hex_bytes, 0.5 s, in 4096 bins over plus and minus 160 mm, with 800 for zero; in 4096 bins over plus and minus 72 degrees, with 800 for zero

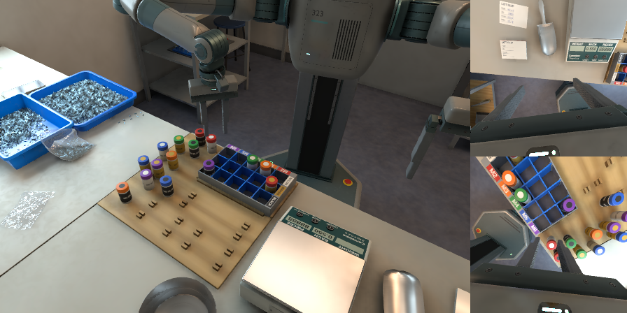R -59 583 772, 0 100 -1, -98 0 -22, 46. L 420 451 435, 0 100 0, -93 0 36, 128. Base. Camera 689, 0 67 75, 100 0 0

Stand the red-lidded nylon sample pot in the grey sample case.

78285089F8068027F3A4B8047FF803800800800000800800800
